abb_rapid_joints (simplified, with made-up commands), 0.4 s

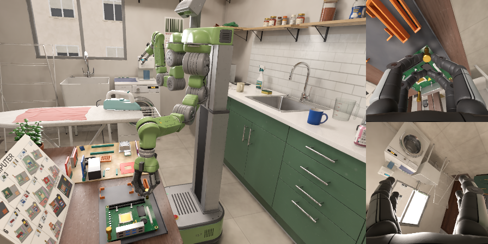R joints 72 -2 80 92 108 162 -12, 221 -632 1254, 24 -75 -62, 74 56 -39, 126, tips 18 -74 147, 18 74 147, -18 74 147, -18 -74 147. L joints 47 -13 65 49 33 -111 -44, 392 547 823, 8 16 -98, -83 55 3, 12, tips 19 14 147, 18 -15 147, -18 -6 144, -18 7 143. Torso joints 699. Base. Camera 475 1273 1381, -28 -90 -34, -96 28 4
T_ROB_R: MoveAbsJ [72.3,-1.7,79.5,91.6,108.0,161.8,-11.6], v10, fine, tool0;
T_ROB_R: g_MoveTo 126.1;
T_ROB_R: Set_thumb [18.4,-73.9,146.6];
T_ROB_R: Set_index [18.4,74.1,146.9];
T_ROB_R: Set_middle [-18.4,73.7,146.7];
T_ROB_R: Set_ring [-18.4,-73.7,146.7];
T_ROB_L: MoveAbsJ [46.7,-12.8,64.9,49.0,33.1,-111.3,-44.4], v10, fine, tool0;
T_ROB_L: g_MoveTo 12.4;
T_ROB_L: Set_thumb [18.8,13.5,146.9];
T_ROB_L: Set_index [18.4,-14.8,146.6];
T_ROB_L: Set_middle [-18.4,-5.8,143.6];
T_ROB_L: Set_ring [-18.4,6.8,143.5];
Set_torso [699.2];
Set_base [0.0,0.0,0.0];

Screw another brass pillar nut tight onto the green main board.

T_ROB_R: MoveAbsJ [72.2,-1.7,79.4,91.7,108.0,161.7,-11.6], v10, fine, tool0;
T_ROB_R: Set_thumb [18.4,-73.8,146.7];
T_ROB_R: Set_index [18.4,74.0,147.0];
T_ROB_R: Set_middle [-18.4,73.6,146.7];
T_ROB_R: Set_ring [-18.4,-73.6,146.7];
T_ROB_L: MoveAbsJ [50.1,-10.2,60.8,51.8,45.3,-116.2,-97.1], v50, fine, tool0;
T_ROB_L: g_MoveTo 0.0;
T_ROB_L: Set_thumb [18.5,3.4,142.9];
T_ROB_L: Set_index [18.4,-1.3,141.1];
T_ROB_L: Set_middle [-18.4,-1.3,141.6];
T_ROB_L: Set_ring [-18.4,1.9,141.4];
Set_base [0.0,-0.1,0.0];
